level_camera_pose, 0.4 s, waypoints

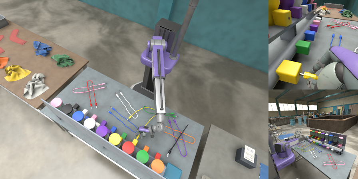R 108 1253 370, -33 84 -43, -80 -1 60, 0, tips 13 38 121, 16 61 122, 7 33 70, -7 29 63, -17 31 57. Base. Camera 1309, 5 83 56, 100 -6 0
R527813342467584457420499560000t500500500i500500500m500500500r500500500l500500500 B500500500

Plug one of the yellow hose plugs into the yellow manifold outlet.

R527813343471584455415499552000t508535479i509460479m500499500r500500499l501500501 B501500500
